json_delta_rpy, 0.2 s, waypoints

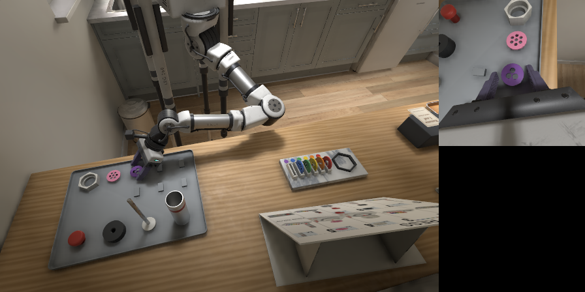R 491 -388 902, 3 -69 -73, -100 -4 0, 60. Base. Camera 979 -298 1533, -56 27 -78, 45 89 -1

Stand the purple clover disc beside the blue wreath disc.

{"arm": {"position": {"x": 0.6, "y": -0.2, "z": 0.0}, "rotation": {"roll": 0.0, "pitch": -0.3, "yaw": -0.1}, "grip": 0.21}}
